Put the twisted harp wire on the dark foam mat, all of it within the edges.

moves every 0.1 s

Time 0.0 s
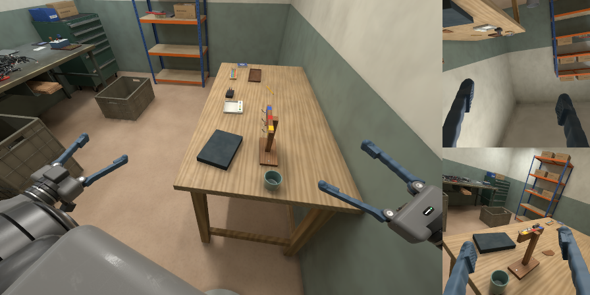C545 R569581319448507585575456549124e595637207 L411598350535507594412469535124e435643240

hold
L503500502500501498500
L508500505500503496488
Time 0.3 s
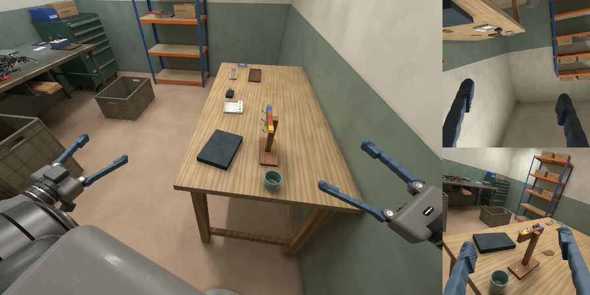C545 R569581319448507585575456549124e595637207 L411598350535507594412469535124e435643240

L519500511499508491500
L530500519499513486478
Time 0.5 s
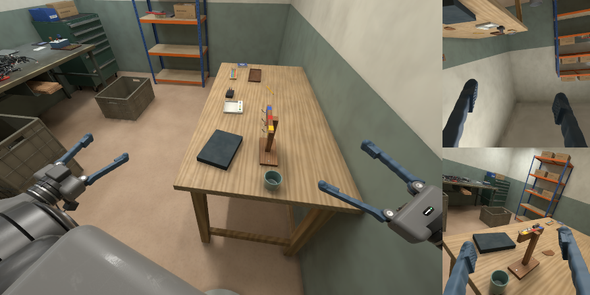C545 R569581319448507585575456549124e595637207 L413598351537506593412472537112e435643241

L545499527497520481500e493505532
L557499534496527479486e488504543
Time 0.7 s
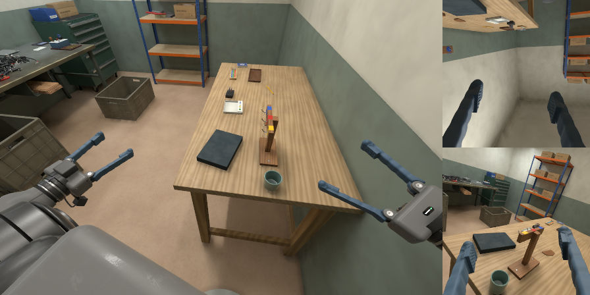C545 R569581319448507585575456549124e595637207 L417598354543504590412478543100e434644245

L566500539494533481500e479502553
L570501541493537486487e470498560
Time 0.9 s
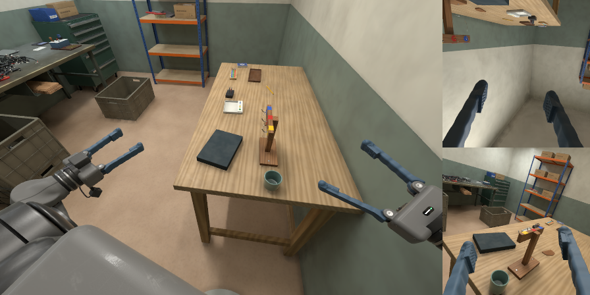C545 R569581319448507585575456549124e595637207 L429598361560499580420491559087e432645253

L572502541492539492500e462492566
L572504541493539499486e457485573
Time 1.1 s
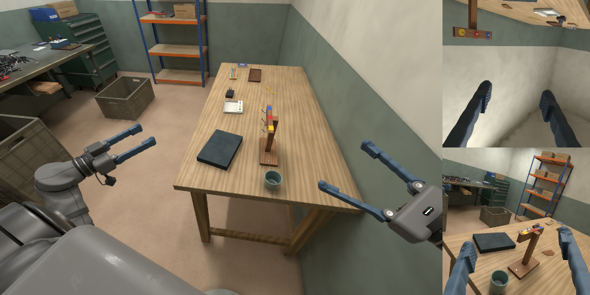C545 R569581319448507585575456549124e595637207 L440598367575497566434499575075e427644263

L571505540493538506500e455477578
L570507541495536512487e457468584
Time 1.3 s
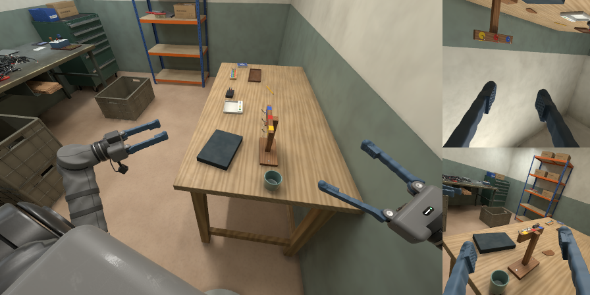C545 R569581319448507585575456549124e595637207 L451598374587499549451501587062e420641275

L570508541496533518500e462459589
L569509541498530523486e470450592
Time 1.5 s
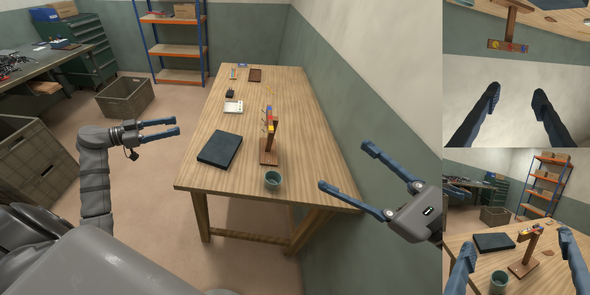C545 R569581319448507585575456549124e595637207 L463599380595507531469500595050e414636288

L568511541499526527500e480443592
L567512542501523530500e493438590
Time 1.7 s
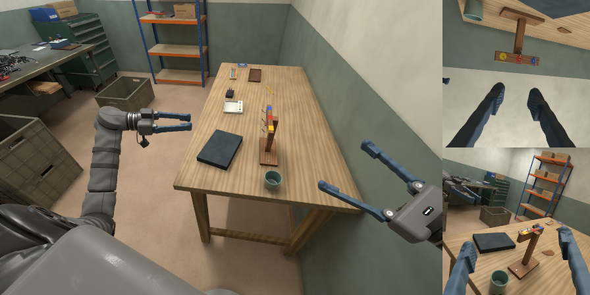C545 R569581319448507585575456549124e595637207 L474601386597519516484497599037e410628303

L565514543502518533500e507435585
L564514543504514534500e521435580
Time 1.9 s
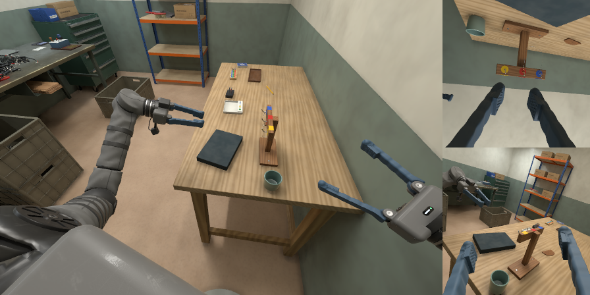C545 R569581319448507585575456549124e595637207 L482602391595530507494496600037e410618317

L563515544505510535500e535437572
L564516544506506535500e547439564
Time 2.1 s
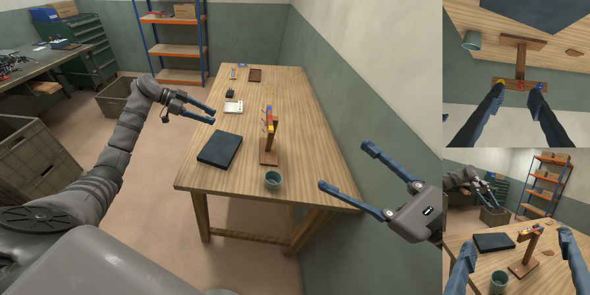C545 R569581319448507585575456549124e595637207 L495605399586551499505493600037e415608328

L564517544507503534500e558443555
L565517544508500532500
